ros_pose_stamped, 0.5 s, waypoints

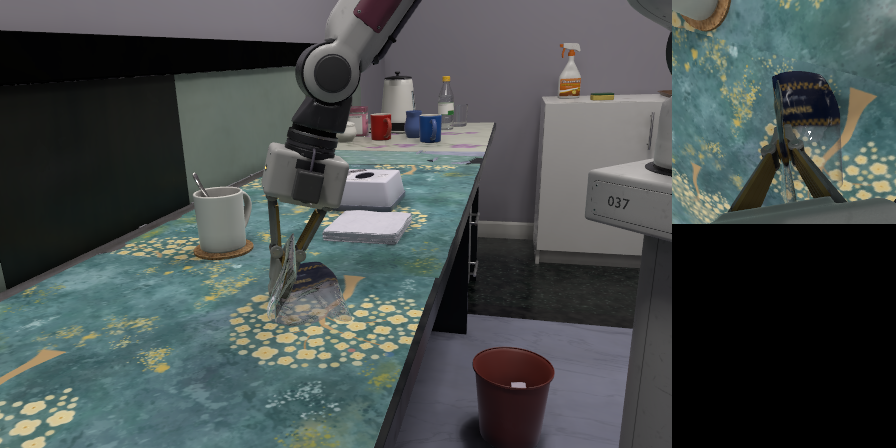R 628 -188 19, 26 -8 -96, -92 28 -28, 1. Camera 868 456 300, -43 -85 -28, -88 46 -4
pose: {position: {x: 0.6282, y: -0.1883, z: 0.0193}, orientation: {x: -0.587, y: 0.797, z: -0.112, w: 0.082}}
gripper: {position: 0.0013}

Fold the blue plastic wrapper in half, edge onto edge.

pose: {position: {x: 0.6213, y: -0.1864, z: 0.0172}, orientation: {x: -0.561, y: 0.764, z: -0.255, w: 0.188}}
gripper: {position: 0.0000}
